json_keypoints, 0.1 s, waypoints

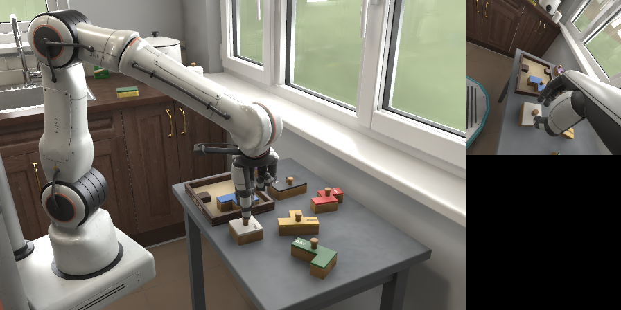R 373 -245 90, 1 0 -100, 71 71 0, 37, tips 21 37 176, 34 95 178, 9 95 178, -14 57 94, -30 55 84. Camera -263 -865 616, 64 66 -40, 71 -70 -3
{"arm": {"points": [372.5, -245.0, 210.5, 353.2, -265.3, 90.4, 393.2, -225.4, 90.5], "thumb": [20.9, 37.3, 176.1], "index": [34.2, 94.9, 177.6], "middle": [8.7, 95.5, 177.8], "ring": [-14.3, 56.8, 94.1], "little": [-30.3, 55.4, 84.1]}}

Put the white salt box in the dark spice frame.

{"arm": {"points": [371.8, -244.8, 205.1, 354.3, -263.3, 85.0, 390.7, -227.0, 85.1], "thumb": [20.9, 41.3, 176.1], "index": [34.2, 90.9, 177.6], "middle": [8.7, 90.5, 177.8], "ring": [-14.4, 56.8, 94.3], "little": [-30.1, 55.7, 83.5]}}
